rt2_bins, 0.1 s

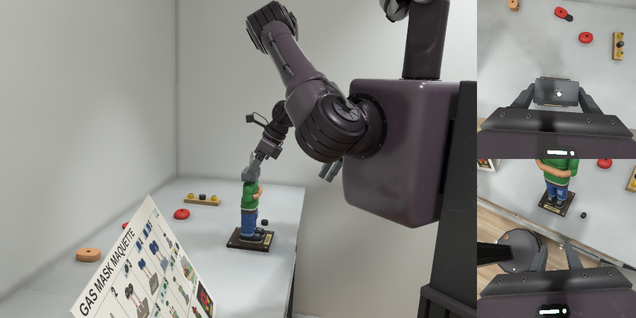R 447 -163 204, 13 48 -87, 97 -26 0, 35. L 527 76 225, 32 33 -89, 72 -70 0, 82. Base. Camera -435 749 536, 82 -53 -22, -54 -84 3

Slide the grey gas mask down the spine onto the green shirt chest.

0 128 128 128 128 128 128 174 128 128 126 128 128 128 89 128 128 128
